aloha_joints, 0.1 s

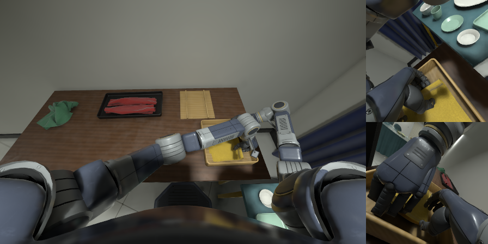R joints 57 43 -51 55 82 -104 -103, 439 -301 46, -5 27 -96, -2 96 27, 34, tips 15 22 124, 21 71 125, 4 72 125, -13 72 122, -28 74 109. L joints -47 56 -39 40 39 -68 -20, 333 -303 46, 0 25 -97, -2 97 25, 37, tips 15 -22 124, 21 -72 126, 3 -75 125, -13 -72 121, -28 -74 109. Torso joints 645. Base. Head 0 57. Camera 103 -3 672, 54 0 -84, 0 -100 0
[-0.816, 0.981, -0.687, 0.691, 0.680, -1.181, -0.348, 0.38, 0.015, -0.022, 0.124, 0.021, -0.072, 0.126, 0.003, -0.075, 0.125, -0.013, -0.072, 0.121, -0.028, -0.074, 0.109, 0.995, 0.755, -0.888, 0.955, 1.437, -1.817, -1.804, 0.36, 0.015, 0.022, 0.124, 0.021, 0.071, 0.125, 0.004, 0.072, 0.125, -0.013, 0.072, 0.122, -0.028, 0.074, 0.109, 0.645, 0.000, 0.000, 0.000, 0.002, 0.999]

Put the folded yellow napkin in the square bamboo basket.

[-0.805, 0.969, -0.684, 0.717, 0.680, -1.177, -0.348, 0.38, 0.015, -0.022, 0.124, 0.021, -0.072, 0.125, 0.004, -0.073, 0.125, -0.013, -0.072, 0.121, -0.028, -0.075, 0.109, 0.999, 0.757, -0.890, 0.973, 1.429, -1.818, -1.792, 0.36, 0.015, 0.022, 0.124, 0.021, 0.071, 0.125, 0.004, 0.072, 0.125, -0.013, 0.072, 0.122, -0.028, 0.074, 0.109, 0.645, 0.000, 0.000, 0.000, 0.002, 0.998]
